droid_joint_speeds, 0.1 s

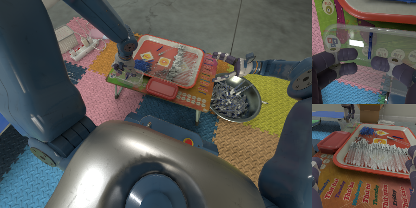R joints 104 11 55 66 -97 -49, 606 -98 383, -18 96 -19, 98 20 7, 126, tips 0 -75 146, 12 74 147, -12 74 147. L joints 150 14 123 -56 -35 132, 435 334 332, 0 29 -96, 1 -96 -29, 17, tips 0 18 129, 12 -16 130, -12 -16 130. Torso joints 106. Camera 122 22 854, 37 15 -92, 37 -93 -1

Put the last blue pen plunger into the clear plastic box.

[0.00, 0.00, 0.00, 0.00, 0.00, 0.00, 0.00, 0.000, 0.000, 0.000, 0.000, 0.000, 0.000, 0.000, 0.000, 0.000, 0.16, -0.08, -0.22, 0.40, 0.31, -0.56, 0.86, 0.000, 0.000, 0.000, 0.000, 0.000, 0.000, 0.000, 0.000, 0.000, 0.000]
